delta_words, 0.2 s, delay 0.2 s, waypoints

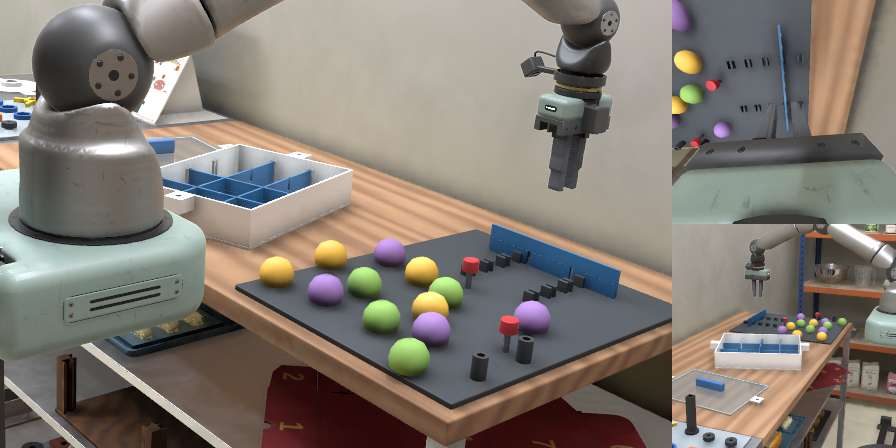R 348 353 1357, 0 100 0, 74 0 67, 20. Base. Camera 499, 3 31 95, 100 -8 0

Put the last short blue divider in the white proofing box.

R right 2 down 12 tipaway 0 B500500500
